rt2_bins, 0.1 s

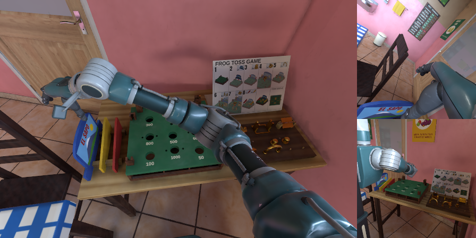R 516 288 311, 17 35 -92, 41 83 39, 96, tips 15 -12 123, 23 106 124, 6 106 125, -10 40 66, -21 38 60. Base. Head -8 50. Camera 130 -11 670, 63 -9 -77, -14 -99 0

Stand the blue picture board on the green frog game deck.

0 127 135 119 113 113 136 0 128 128 128 128 128 128 128 128 128 128 128 128 128 128 128 128 128 128 128 128
